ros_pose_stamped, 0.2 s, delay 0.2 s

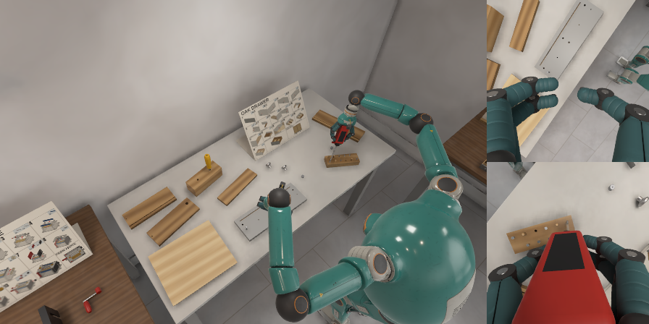R 581 -261 184, -8 27 -96, 70 71 13, 35, tips 0 -27 145, 12 24 146, -12 25 146. L 421 331 336, 28 -23 -93, -84 -52 -12, 22, tips 0 20 130, 12 -19 131, -12 -19 131. Base. Camera 28 759 1403, 48 -35 -80, -61 -80 -2
right_pose: {position: {x: 0.5814, y: -0.2607, z: 0.1844}, orientation: {x: -0.368, y: -0.919, z: -0.108, w: 0.089}}
right_gripper: {position: 0.0349}
right_thumb: {thumb_x: 0.0000, thumb_y: -0.0270, thumb_z: 0.1445}
right_index: {index_x: 0.0115, index_y: 0.0244, index_z: 0.1456}
right_middle: {middle_x: -0.0115, middle_y: 0.0255, middle_z: 0.1460}
left_pose: {position: {x: 0.4208, y: 0.3314, z: 0.3359}, orientation: {x: 0.853, y: -0.488, z: 0.180, w: 0.032}}
left_gripper: {position: 0.0221}
left_thumb: {thumb_x: 0.0000, thumb_y: 0.0201, thumb_z: 0.1298}
left_index: {index_x: 0.0115, index_y: -0.0191, index_z: 0.1314}
left_middle: {middle_x: -0.0115, middle_y: -0.0192, middle_z: 0.1310}
base: {forward: 0.0000, left: 0.0000, turn_left: 0.000}

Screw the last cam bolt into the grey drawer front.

right_pose: {position: {x: 0.5810, y: -0.2594, z: 0.1801}, orientation: {x: -0.368, y: -0.919, z: -0.108, w: 0.089}}
right_gripper: {position: 0.0202}
right_thumb: {thumb_x: 0.0000, thumb_y: 0.0156, thumb_z: 0.1220}
right_index: {index_x: 0.0115, index_y: -0.0115, index_z: 0.1269}
right_middle: {middle_x: -0.0115, middle_y: -0.0092, middle_z: 0.1310}
left_pose: {position: {x: 0.4205, y: 0.3314, z: 0.3360}, orientation: {x: 0.853, y: -0.488, z: 0.180, w: 0.032}}
left_gripper: {position: 0.0219}
left_thumb: {thumb_x: 0.0000, thumb_y: 0.0200, thumb_z: 0.1298}
left_index: {index_x: 0.0115, index_y: -0.0185, index_z: 0.1313}
left_middle: {middle_x: -0.0115, middle_y: -0.0185, middle_z: 0.1309}
base: {forward: -0.0002, left: 0.0001, turn_left: 0.000}
